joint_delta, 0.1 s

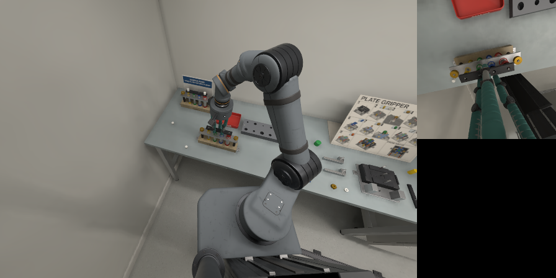R joints 41 -73 33 106 -11 47 8, 489 89 154, 0 1 -100, 18 -98 -1, 33. Torso joints 855. Camera 9 165 825, 54 -2 -84, -5 -100 0

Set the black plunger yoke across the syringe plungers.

R503496510504505483505491
